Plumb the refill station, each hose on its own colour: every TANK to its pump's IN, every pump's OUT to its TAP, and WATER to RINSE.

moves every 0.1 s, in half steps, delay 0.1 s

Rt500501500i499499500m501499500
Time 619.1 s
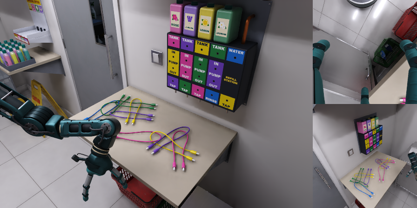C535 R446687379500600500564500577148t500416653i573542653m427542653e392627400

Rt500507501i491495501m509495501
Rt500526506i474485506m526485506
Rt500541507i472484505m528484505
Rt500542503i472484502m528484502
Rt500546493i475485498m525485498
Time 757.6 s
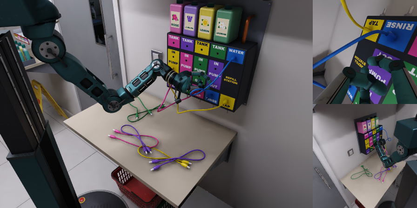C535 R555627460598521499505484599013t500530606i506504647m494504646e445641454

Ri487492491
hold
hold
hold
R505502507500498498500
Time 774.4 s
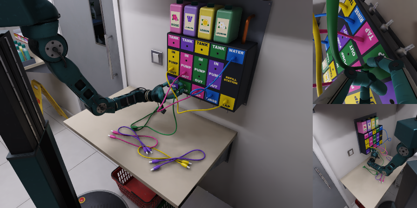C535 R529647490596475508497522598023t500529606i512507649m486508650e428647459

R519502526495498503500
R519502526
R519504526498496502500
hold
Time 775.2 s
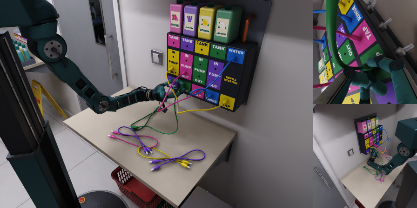C535 R530647492597476509497524597022t500529606i511507649m486508649e429647460

hold
R510502512500500500500
R505502505502500498500
R500502500
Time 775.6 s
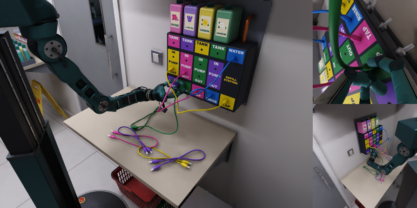C535 R530647492596475509497523597023t500530606i511507649m486508649e429647460

R496502497502500500500
R496500497
hold
hold
R498500498
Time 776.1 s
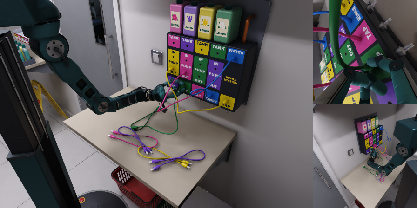C535 R530647491596475509497522598023t500530606i512507649m486508650e428648459

hold
hold
hold
Ri489493493m511493493
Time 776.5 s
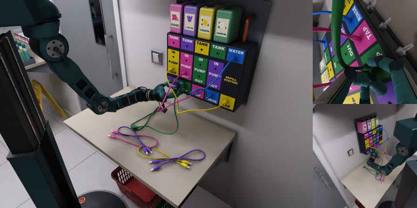C535 R530647491596475509497522598023t500530606i512507649m486508650e428648459

Ri511506498m487507499
Rm489506497
Ri511506497m489506497
Ri509505501m495503501
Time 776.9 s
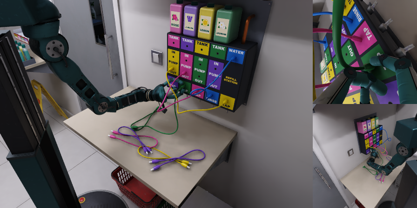C535 R529647491596475508497522598036t500530606i519511647m477513648e428648459

Ri503502504m500500504
Ri499500505m503498504
R500500500i497498504m504498503
hold
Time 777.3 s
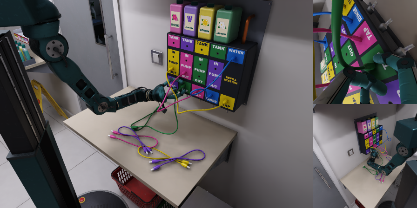C535 R529647491596475508497522598040t500530606i524514651m476514651e428648459

hold
hold
R485504503
R466508507
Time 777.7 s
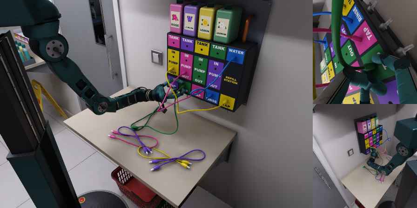C535 R528647491596475508497522598037t500529606i522513652m478513652e427648459

R431508508500502502500
R403510504498502508500
R393520494492500527500
R403532486488496549500
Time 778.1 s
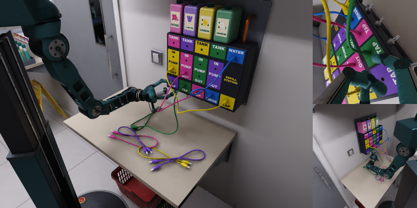C535 R514649492598479508497523597037t500530606i522513652m478513652e420651455

R427546489484492564500
R449558499481486572500
R461560510477478573500
R460558516477474573500
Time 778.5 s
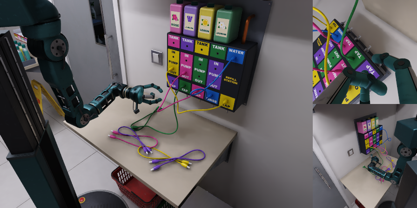C535 R499662491593532516474529592037t500529606i522513652m478513652e407654441

R452552512479476571500
R447546507481476572500
R444542505480476574500
R442540502480474574500
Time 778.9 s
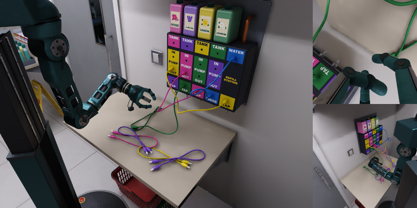C535 R487673493562575522445521581037t500530606i522513652m478513652e408654442

R443540500483472572500
R445540499483466570500
R447536497486462568500
R450532494489462563500
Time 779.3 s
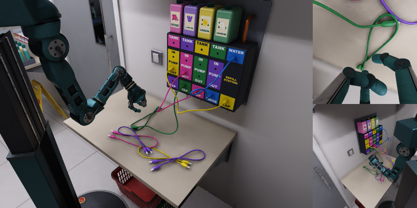C535 R474682493513597520424497565037t500530606i522513652m478513652e414653448

R457526493493466554500
R462520494495472544500
R475512495495480532500
R484506497498488520500
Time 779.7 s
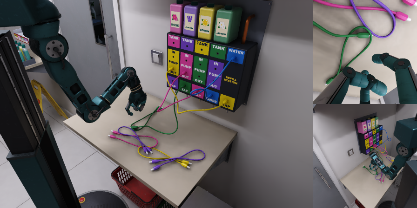C535 R465686492478596515417473549037t500530606i522513652m478513652e419652450

R492504498
hold
R498500500500500500500
R500500500
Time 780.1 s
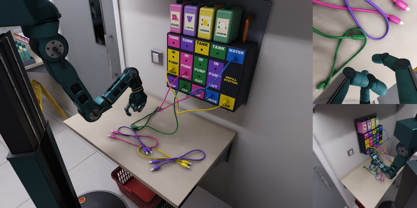C535 R464687491474595514417470547037t500530606i522513652m478513652e420652450

R500502498500498502500
R506514489501484504500
R511526478504472509500
R512534470506466511500
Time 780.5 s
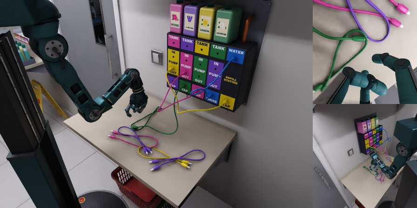C535 R465689489469594512414467538037t500529606i522513652m478513652e420652449

R512536472506468511500
R511538476504472509500
R512538482503478507500
R511538488501486504500
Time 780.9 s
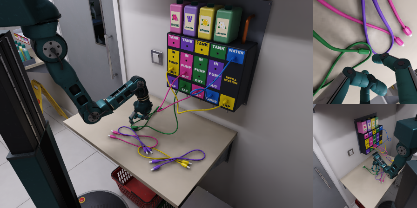C535 R467697484460591508411459519037t500530606i522513652m478513652e421652447

R509534494
R507530497500498500500
R504524499
R504516499
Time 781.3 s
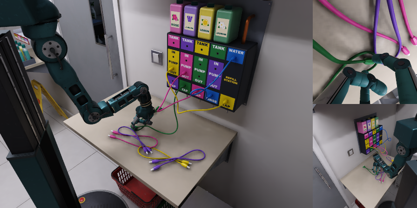C535 R469703483459591507411458516037t500529606i522513652m478513652e422652447

R502512498
hold
hold
hold
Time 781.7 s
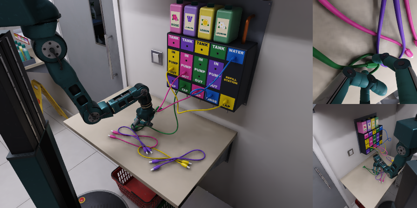C535 R469705483459591507411458517037t500530606i522513652m478513652e422652447

hold
Ri491495500m509495500
Ri479488491m519489493
Ri478487489m522487489
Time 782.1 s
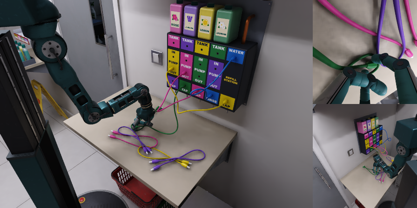C535 R469704483459591507411458517027t500530606i516509652m486508651e422652447

Ri478487486m522488486
Ri478487484m522487484
hold
hold
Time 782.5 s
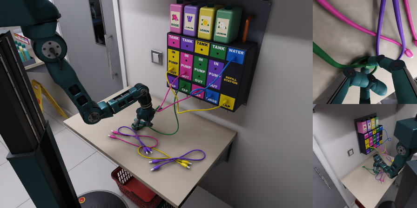C535 R469705483459591507411458517023t500529606i514508650m488507650e422652447

hold
Rm522487484
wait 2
R515494497
R530482494502502498500
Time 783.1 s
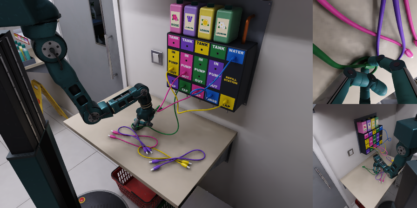C535 R470704483459591507411458517023t500530606i514508650m488507650e422652447

R539450498506518491500
R536422505508534481500
R521408515514552470500
R502410519520562465500
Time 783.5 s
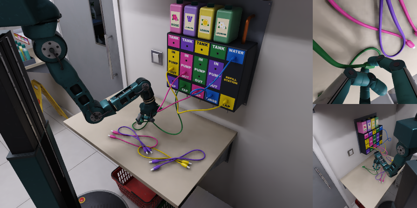C535 R477693483469594517411465529023t500529606i514508650m488507650e424651447

R490412516523566460500
R488414508521566457500
R491412496518564453500
R495408485511560447500
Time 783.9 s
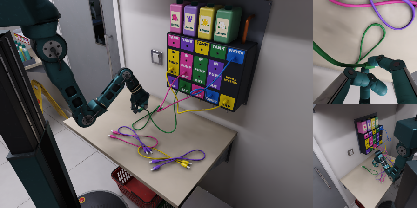C535 R477673486516591537428485568023t500530606i514508650m488507650e412654442

R501398474503554439500
R509392469497550438500
R524384472494548441500
R544378483497546446500
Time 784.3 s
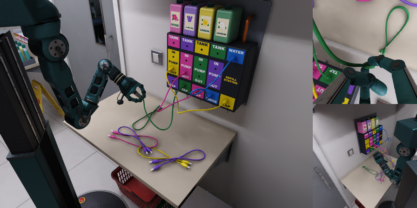C535 R480650480564574523457510590023t500529606i514508650m488507650e409654443

R570384490505540458500
R591396493512534470500
R605406485517528479500
R611412476520522484500
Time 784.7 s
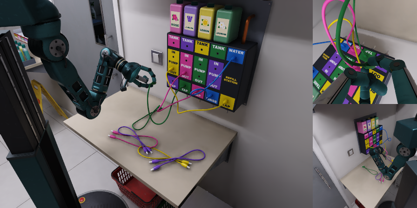C535 R498628477583556508483510598023t500530606i514508650m488507650e422649458

R612418464521518486500
R610424454521516486500
R614436446523514487500
R612458446529512490500
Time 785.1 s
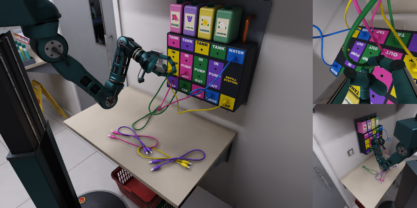C535 R521612469588546506496495600023t500530606i514508650m488507650e442641463

R594514469533508497500
R572570499536504505500
R544592526529502510500
R524578540520502510500
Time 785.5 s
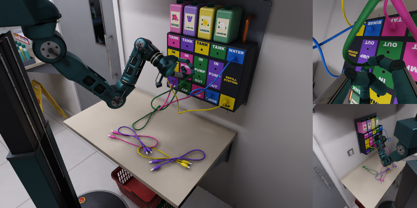C535 R537620466588546512501473596023t500529606i514508650m488507650e448639457

R514552542511500506500
R512526531
R507510516
hold
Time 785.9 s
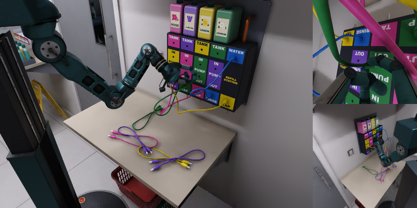C535 R540627473587548514502468595023t500530606i514508650m488507650e447639458

R500500500
hold
hold
hold
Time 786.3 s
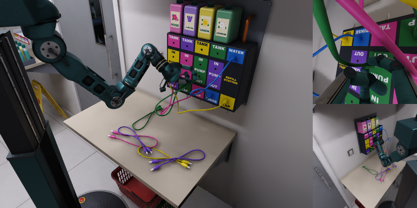C535 R540627473587548514502468595023t500529606i514508650m488507650e447639458

hold
hold
hold
R505500507500502502500
R507498516
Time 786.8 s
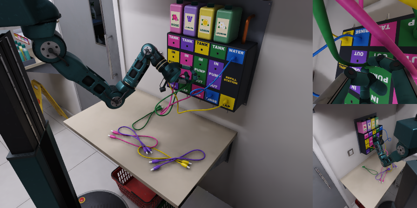C535 R540627473587548514502468595023t500530606i514508650m488507650e448639459

R510498519
R511502517
R512500513
R510500512
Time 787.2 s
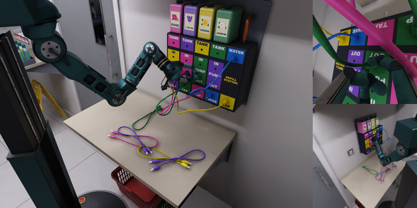C535 R542627476586549514503469595023t500530606i514508650m488507650e449637460

R506500509
R506502509
hold
R504502509
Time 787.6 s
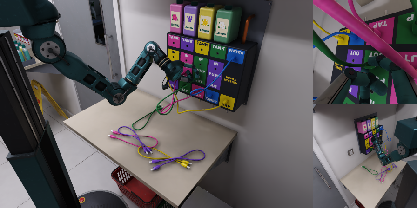C535 R543627477586549513503468595023t500530606i514508650m488507649e450636461

hold
hold
hold
R512504519500498502500
R519506528
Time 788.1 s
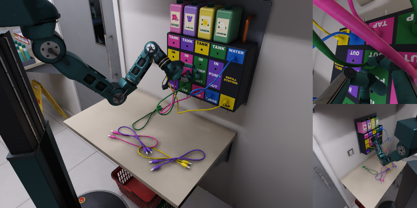C535 R543627477586549513503468595023t500530606i514508650m488507649e450636462

R519506528498498502500
R517506528
R515506528
R515506528
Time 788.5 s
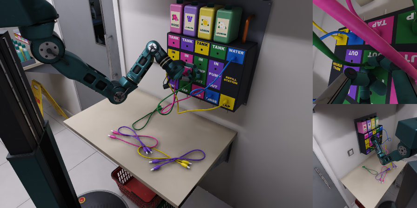C535 R544627478586550513503469595022t500529606i514508649m489507649e451635463

hold
hold
R518508532
R520508539498496500500
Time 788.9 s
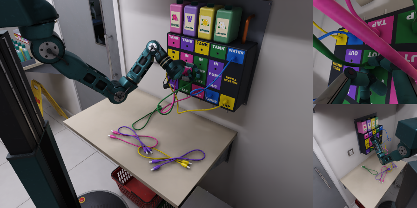C535 R544627478586550513503469595023t500530606i514508649m489507649e451634463

R519508537
R517508536
hold
hold
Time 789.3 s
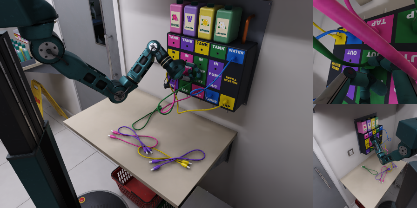C535 R545627479586550513503470595022t500529606i514508649m489506648e452634464

R517510536
hold
R515508534
R508506522502498500500
R500504510502500498500
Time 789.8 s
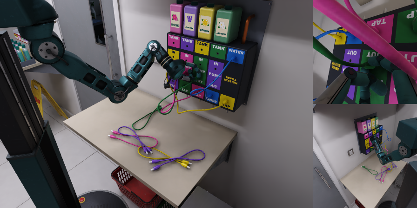C535 R545627479586549513503470595023t500530606i514508649m489506648e452634464

R495502503
R494500499500500500500
R494500499
R494500499500500500500
